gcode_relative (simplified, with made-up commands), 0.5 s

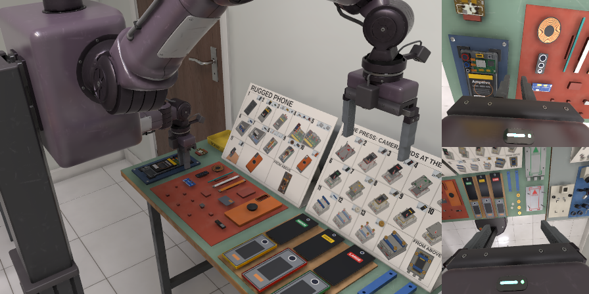R 425 -447 453, 0 0 -100, 0 -100 0, 110. L 454 347 43, 0 0 -100, 0 -100 0, 24. Base. Camera -194 -896 838, 48 74 -47, 82 -57 -6

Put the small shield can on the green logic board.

T1 G91 G1 X0.0 Y-0.3 Z-0.1
T2 G91 G1 X-34.4 Y-110.9 Z0.5 A0.3 B-0.1 C-0.4 S23.7
